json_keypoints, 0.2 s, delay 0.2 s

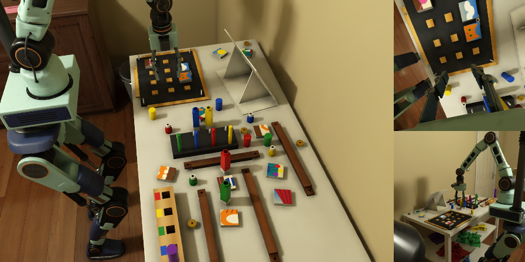R 424 65 920, 0 0 -100, 100 0 0, 64. Base. Camera 383 -996 1730, 9 68 -73, 98 -17 -4
{"arm": {"points": [423.9, 64.1, 1040.3, 381.5, 64.5, 920.4, 465.6, 64.7, 920.2]}, "base": [0.0, 0.0, 0.000]}

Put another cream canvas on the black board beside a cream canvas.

{"arm": {"points": [454.7, -47.2, 1064.2, 412.4, -47.6, 944.3, 496.5, -47.5, 944.1]}, "base": [-0.1, -0.1, 0.000]}
